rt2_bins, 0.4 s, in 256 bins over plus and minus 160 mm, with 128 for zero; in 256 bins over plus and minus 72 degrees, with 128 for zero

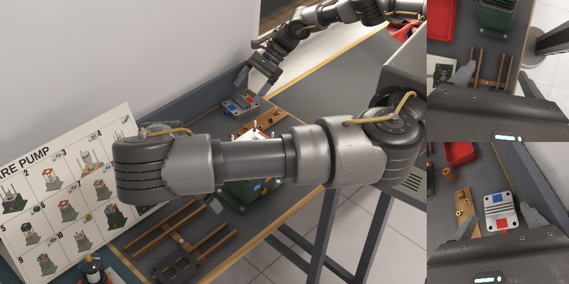R 671 -253 67, 22 68 -70, 95 -31 0, 94. L 454 248 145, -6 -42 -90, -99 16 0, 94. Camera -101 934 1128, 45 -59 -67, -79 -61 0

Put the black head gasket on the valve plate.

0 128 128 128 128 128 128 37 120 192 84 124 129 128 38
